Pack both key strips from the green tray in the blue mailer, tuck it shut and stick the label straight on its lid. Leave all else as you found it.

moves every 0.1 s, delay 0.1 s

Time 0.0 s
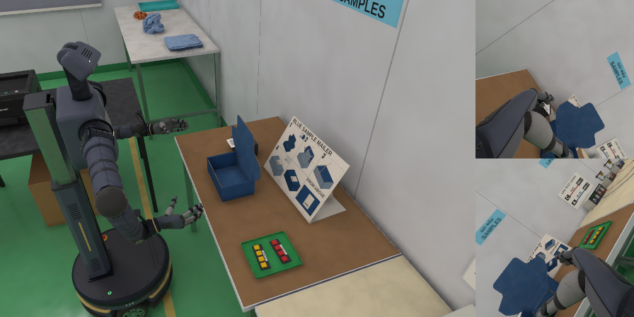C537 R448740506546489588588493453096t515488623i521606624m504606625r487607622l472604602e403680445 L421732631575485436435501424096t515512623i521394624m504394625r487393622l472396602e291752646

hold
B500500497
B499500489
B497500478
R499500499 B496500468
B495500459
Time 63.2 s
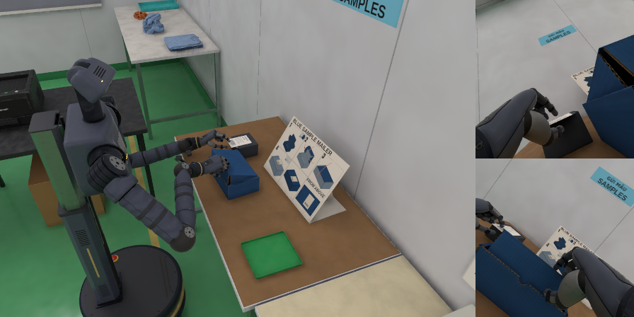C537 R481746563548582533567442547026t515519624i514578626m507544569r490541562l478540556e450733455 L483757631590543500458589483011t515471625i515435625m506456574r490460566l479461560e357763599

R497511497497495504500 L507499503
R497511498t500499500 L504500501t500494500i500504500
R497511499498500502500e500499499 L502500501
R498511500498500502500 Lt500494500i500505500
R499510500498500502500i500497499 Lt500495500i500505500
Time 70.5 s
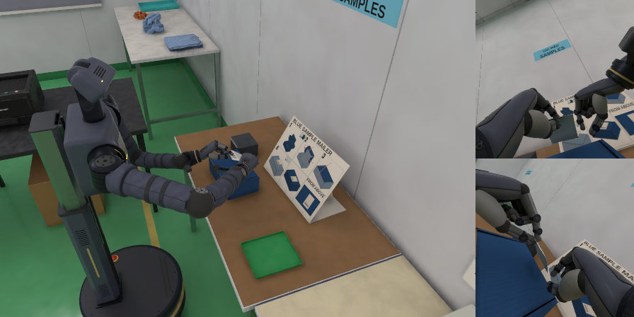C537 R509743565518585550528447580002t515534624i516560625m506544574r490540566l478539560e468688452 L489733574592539504463589472000t515457623i516447625m506455562r490457556l478458551e369760605

L496512498496500498500e497500503
L497511498497500499500e498499504
L498511499498500501500e498499502
R500500501 L498511499498500502500e497500500
R499500506 L497512499498500503500
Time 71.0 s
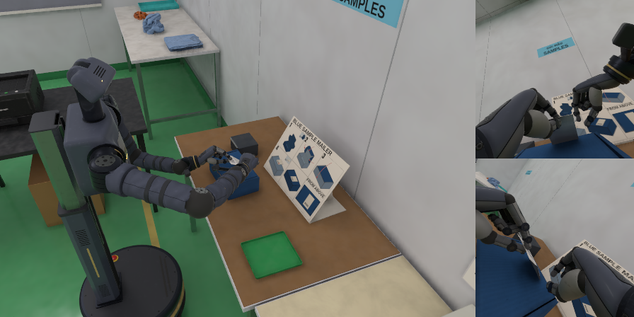C537 R509743565518585550528447580002t515534624i516560625m506544574r490540566l478539560e468688452 L487739573593538502465587466000t515457623i516447625m506455562r490457556l478458551e367760606

R497500513 L496512498498500504500
R495501522 L495513498498500505500
R493503529500501500500 L495511498498500505500
R493506528 L496508499498500504500
R494509524 L498505499499500503500
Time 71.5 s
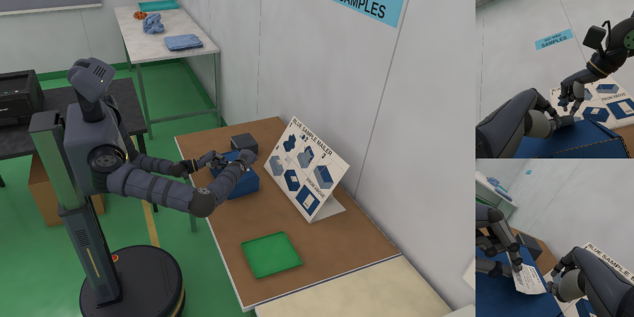C537 R507744574518585550529447580002t515534624i516560625m506544574r490540566l478539560e469694458 L485746572589545500458583463000t515457623i516447625m506455562r490457556l478458551e364761605

R495512517 L499503499
R496514511
R498512505
R500510502
R500509500
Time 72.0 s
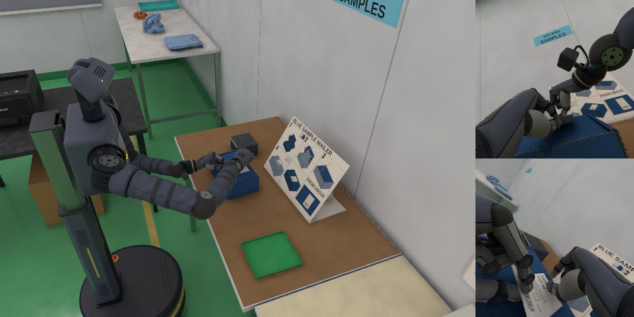C537 R505750582518585550529447580001t516535624i516560625m506544574r490540566l478539560e468703465 L484748571588547500456582462000t515457623i516447625m506455562r490457556l478458551e364761605

R500509500t499496501 Lt502493498i502509497
Rt499493502 Lt501498499i501503499
Rt499491503 Lt500501500i500499500
Rt499489503 Lt500502500i499498500
Rt499488503 Lt500503500i499496500
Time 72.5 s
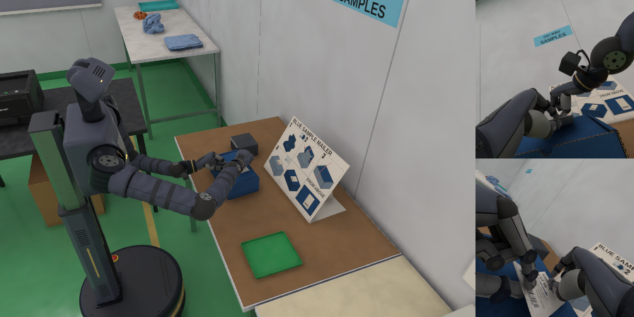C537 R504751582518585550529447580000t516540622i516560625m506544574r490540566l478539560e468704465 L484748571588547500456582462000t515458624i517446625m506455562r490457556l478458551e364761605

Rt499486504 Lt500504500i499495500
Rt499485504 Lt501503500i500497500
Rt499484504 Lt501502500i500499500
R500508500t499484503
Rt499483503
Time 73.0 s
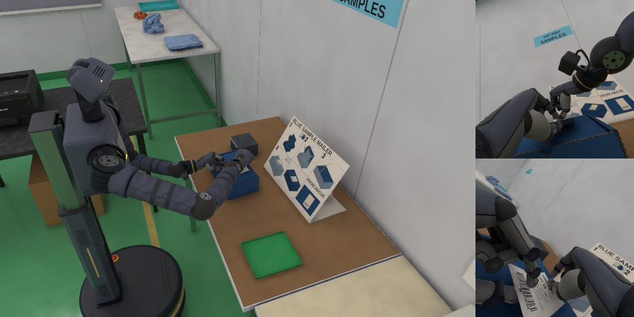C537 R504751583518584550528446580000t515539623i516560625m506544574r490540566l478539560e468704465 L484748571588547500456582462000t514463624i516442625m506455562r490457556l478458551e364761605

Rt499482503
Rt499481504 Lt502500499
Rt499480504
Rt499480504
Rt499479503 L499499499
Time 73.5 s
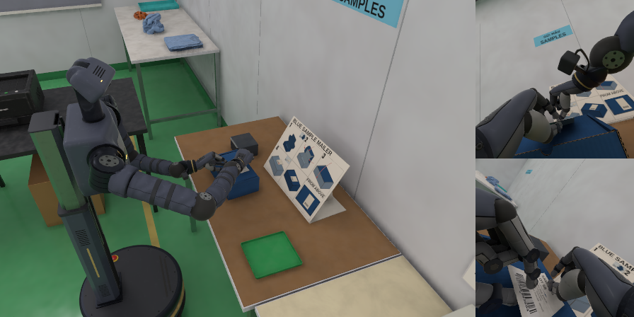C537 R504750583518584550528446579000t515538623i516560625m506544574r490540566l478539560e468704465 L484748572588547500456582462000t515464623i516442625m506455562r490457556l478458551e364761605

Rt499479503 L496499498t501499500
Rt499478503 L491500496t501498500
Rt499479503 L488499495
Rt499482503 L488497497501501501500
L490497503503502503500t501501500i500499500m500501503r500502502l500501502
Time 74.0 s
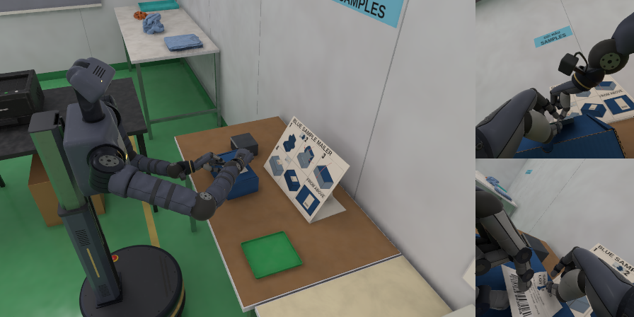C537 R504750583518584550528446579002t516534624i516560625m506544574r490540566l478539560e468704465 L481747570588547500456582463000t515463623i516442625m506455562r490457556l478458551e361761604

L496497511506504506500t500503501m500501504r500501504l500501503
Rt498482502 L501496518508506509500i499499500m500503506r500503504l501502506
L504496522509507510500m500500507r500501506l500501504
L505499522510508511500m500500505r500500504l500500503e513480546
L505503521511508511500m500499504r500500504l500500502
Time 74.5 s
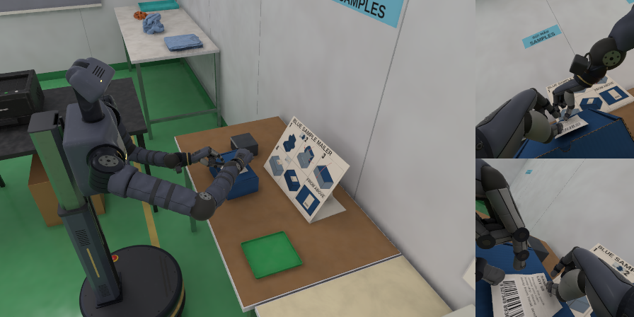C537 R504750583518584550528446579002t515534624i516560625m506544574r490540566l478539560e468704465 L478745576582558499444579477002t515466624i516441625m506458569r490460561l478460556e361757617

L505506518510508511500
Rt498481503 L504509514508507509500m500500502r500500502
L503510511506505506500l501500501
R501510498 L502511506503502504500r500500501
R499510497 L502511503501501502500
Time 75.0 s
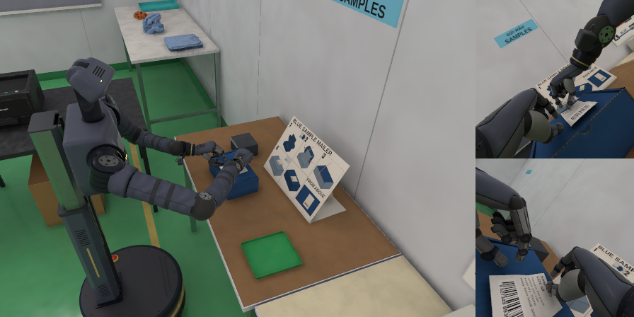C537 R504750583518584550528446579002t515534624i516560625m506544574r490540566l478539560e468704465 L479749585571571500429571498002t515466624i516440625m507457574r490459565l478460558e366746636

R494509495 L502509501l500501501
R490508492 L501507500
R486509490 L501506500t499506501
R483509490t501480502 Lt499508502
R482509490t503481502 Lt499509502
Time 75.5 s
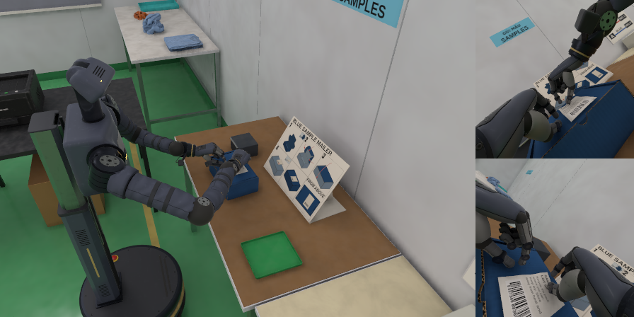C537 R500750580519584550528446579002t512534624i516560625m506544574r490540566l478539560e466708461 L479752586570572500428570500000t516460623i516440625m507457574r490460566l479461560e365746636

R482510491 Lt499511503
R482510491t504482503 Lt499512503
R481509491t505482503 Lt499513503
R481509491t506483503 Lt499514503
R483510492 Lt499515504
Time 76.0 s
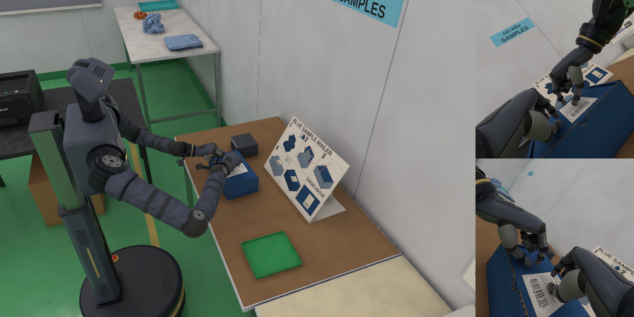C537 R490750576519584550528446579003t512533624i516560625m506544574r490540566l478539560e461714454 L479752586570571500429570500000t515461623i516440625m507457574r490460566l479461560e365746636

R487510494t505484503 Lt499516504
R492509496t505484503 Lt499517504
R498509499t505483503 Lt499517503
R504508502 Lt499518503
R511508505t505483502 Lt499519503
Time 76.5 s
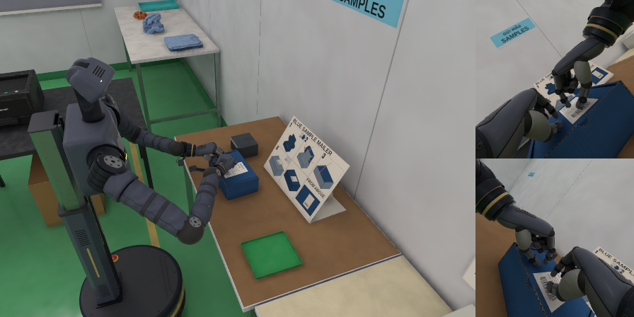C537 R485750573519584550528446579002t515534625i516560625m506544574r490540566l478539560e459717451 L479751586570571500429570500000t515462624i516440625m507457574r490460566l479461560e365746636

R517509509t503484502 Lt499519503
R522511511 Lt500520503
R524511511t498490501 Lt500520503
R525511510t495491501 Lt500521503
R525511510t493491501 Lt499522503
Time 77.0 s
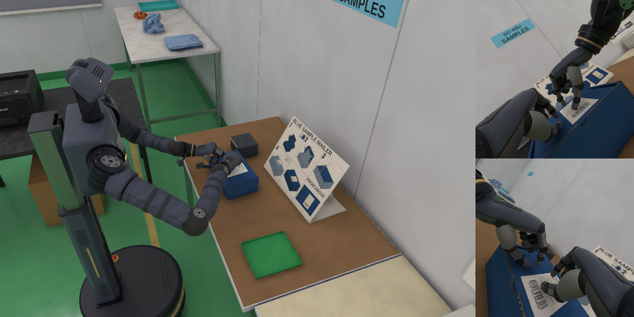C537 R494750578518585550529447580007t526530625i516560625m506544574r490540566l478539560e464710458 L479751586570571500429570500000t515463624i516440625m507457574r490460566l479461560e366746636

R524510509t492491502
R523510508t490491502 Lt499523503
R520511507t489491502
R516511506t488491502 Lt499523503
R512512503t487491502 Lt499524503
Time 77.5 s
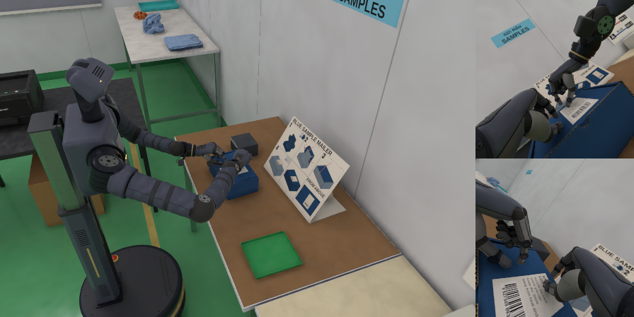C537 R504750582518585550529447580002t522534624i516560625m506544574r490540566l478539560e468704465 L479751586571571500429571500000t515464624i516440625m507457574r490460566l479461560e366746636

R510512501t486490502
R507511500t486488502 Lt499525503
Rt488486502
R505510499t490485502
Rt491484502 Lt499525502
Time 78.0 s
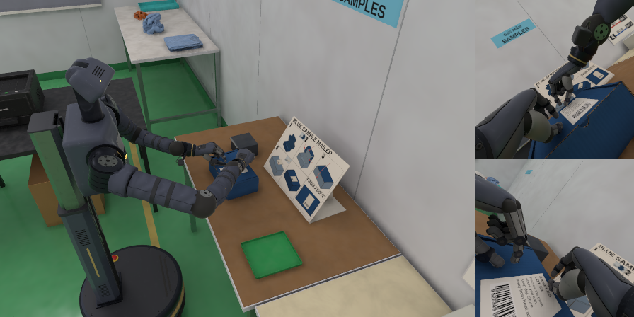C537 R505750583518584551528446579000t514539623i516560625m506544574r490540566l478539560e469703466 L479751586571571500429571500001t515464624i516440625m507457574r490460566l479461560e366746636

Rt492483502 Lt498526502
Rt492482502
Rt493481502
hold
Rt494480503 Lt498525503
R505507498t494480503
R505503497t494475502i499504500
R504496496t495474502 L501509500
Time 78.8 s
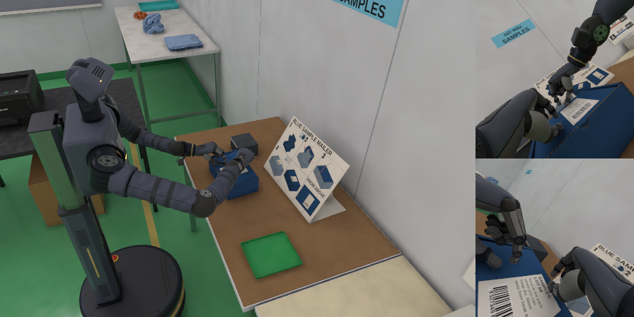C537 R506750584518584550528446579001t513535624i516560625m506544574r490540566l478539560e469703467 L479750586571571500429571500002t515466624i516440625m507457574r490460566l479461560e366746636

R505488493500501500500t497476501i500504500 L501508500
R506480487500502500500t500478500i500507500e501484486 L501506501t498524502
R506473480501503500500t503492500i500505500e499482478 L501505501
R502474474501504500500t505506499i500508500 L500503501
R498480469501505500500i500508500 L500502500t498523501i500497500
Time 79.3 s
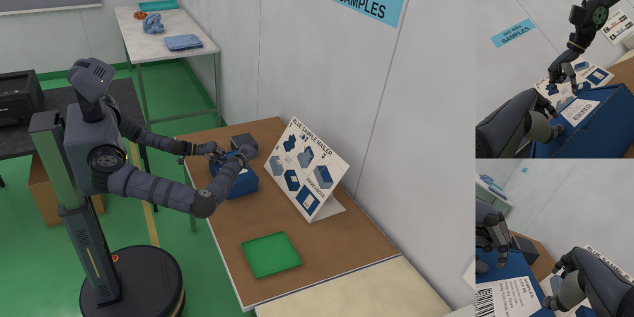C537 R508739576520584550532446578033t511508625i515568625m506544575r490540566l478539560e469697460 L480750586570571500429570500006t515470625i516440625m507457574r490460566l479461560e366746636

R495485467501505500500t503506499i500508500 L500498501
R493489466501504499500t502500500i500507500 L499494502t499521499i500495500
R493490466501504499500t501496500i500507500 L497485508500501502500t499520499i499493501
R493489466501504500500t500497500 L494477515501503503500t499514499
R492489467501504500500t500496500i500504500 L492472523501505504500t500501499i499490500e499465536
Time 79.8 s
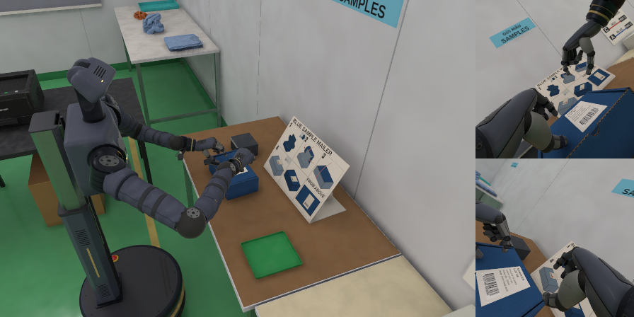C537 R505731557526583550538444574034t515513624i515581625m506544575r490540566l478539560e461698441 L479744588568573499427568501033t514493625i515434626m507457574r490460566l479461560e367743639

R492491470501504500500 L491474529500506505500t501495500i500487500e494456540
R495493477501503500500 L491478532500506505500t501494500
R497496486500502500500 L491482533500507505500i500493500
R499499494 L492484532500507505500t501500500i500495500
R500500498 L493485530500506505500
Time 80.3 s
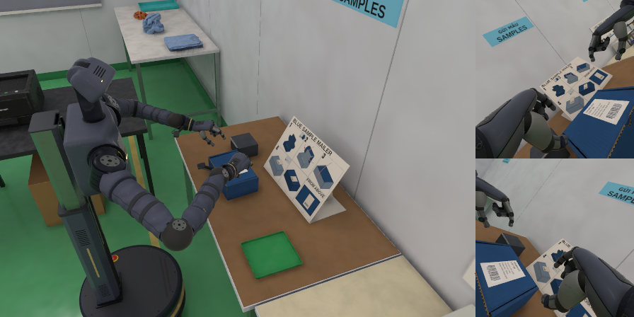C537 R502727544529582549542443571038t515510624i515583625m506544575r490540566l478539560e453696428 L473732604561579492422561511036t514489625i515419626m506457574r490460566l479461560e362721659

R500500500 L495489523500504504500
L497493515500502502500
L498497506500501501500
hold
L500501500
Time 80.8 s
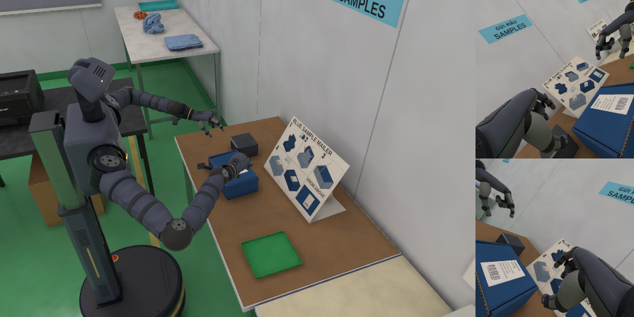C537 R502727544529582549542443571038t515510624i515583625m506544575r490540566l478539560e453696428 L471727613557582489420558515038t515490625i515417626m506457574r490460566l479461560e356706665

hold
hold
hold
hold
hold
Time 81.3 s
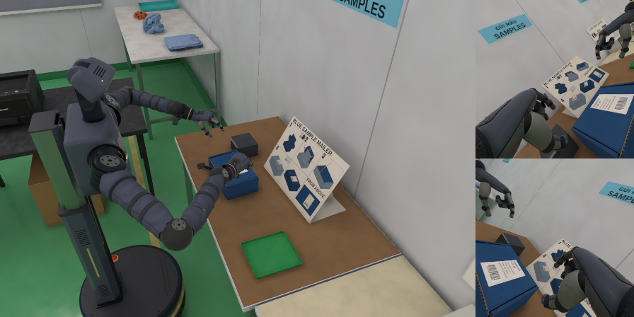C537 R502727544529582549542443571038t515510624i515583625m506544575r490540566l478539560e453696428 L471727613557582489420558515038t515490625i515417626m506457574r490460566l479461560e356706665

hold
hold
hold
hold
hold
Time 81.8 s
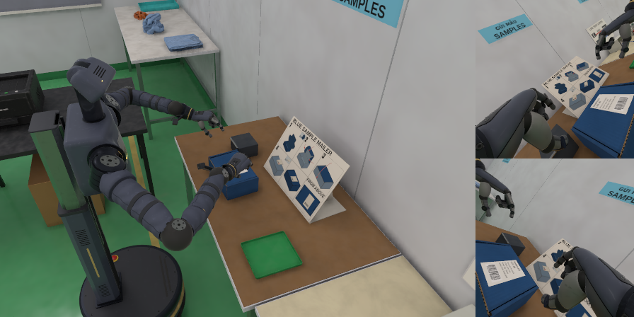C537 R502727544529582549542443571038t515510624i515583625m506544575r490540566l478539560e453696428 L471727613557582489420558515038t515490625i515417626m506457574r490460566l479461560e356706665

done
